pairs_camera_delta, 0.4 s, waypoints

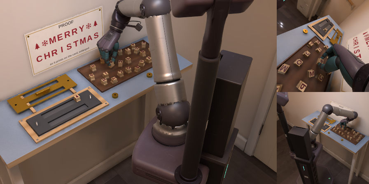R -121 -131 1606, -1 75 66, -65 49 -58, 5, tips 15 31 124, 17 59 126, 7 44 64, -10 41 57, -22 41 51. Base. Camera 1013, 2 -75 -66

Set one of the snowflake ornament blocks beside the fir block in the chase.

position x=-39 y=+15 z=-68 rotation rx=+0.9 ry=+22.0 rz=+17.1 grip=-5 thumb thumb_x=+2 thumb_y=+16 thumb_z=-5 index index_x=+2 index_y=-16 index_z=-6 middle middle_x=+0 middle_y=+1 middle_z=-1 ring ring_x=+0 ring_y=+2 ring_z=-1 little little_x=+0 little_y=+1 little_z=+0 | base forward=+0 left=+0 turn_left=+0.0
